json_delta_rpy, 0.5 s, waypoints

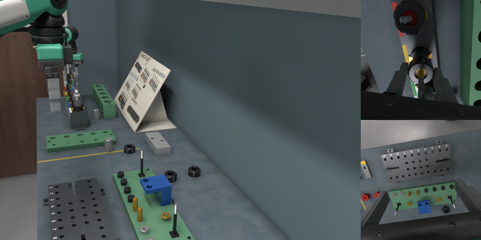R 461 -425 333, 0 0 -100, 0 100 0, 110. L 578 432 146, 0 0 -100, 94 -35 0, 41. Base. Camera 436 -1146 568, 39 84 -38, 91 -40 6

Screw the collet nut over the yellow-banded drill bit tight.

{"right": {"position": {"x": 0.1, "y": 0.1, "z": 0.2}}, "left": {"position": {"x": 0.2, "y": 0.3, "z": 0.1}, "rotation": {"roll": -0.2, "pitch": 0.1, "yaw": -63.7}, "grip": 0.29}, "base": {"forward": 0.0, "left": 0.1, "turn_left": 0.0}}
